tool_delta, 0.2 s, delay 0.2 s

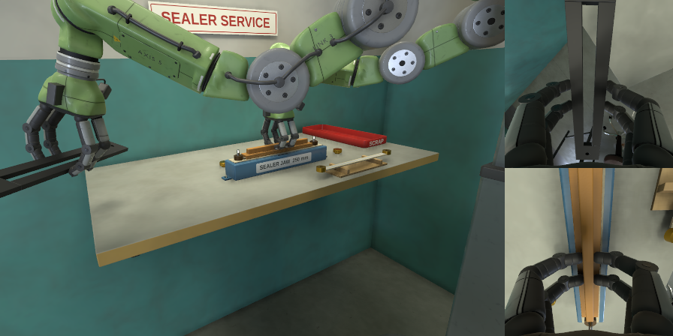R 74 228 866, 0 100 0, 51 0 -86, 11, tips 18 -14 131, 18 13 131, -18 13 131, -18 -14 131. L -332 137 489, -34 94 -1, 93 33 -15, 46, tips 19 30 146, 18 -31 146, -18 -31 146, -18 30 146. Base. Camera 288, -1 32 95, 100 4 0

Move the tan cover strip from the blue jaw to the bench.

R500500495500500500489t500507495i500488492m500488492r500514491 L500500499500500500486t500477493i500534488m500534488r500467489 B500500500
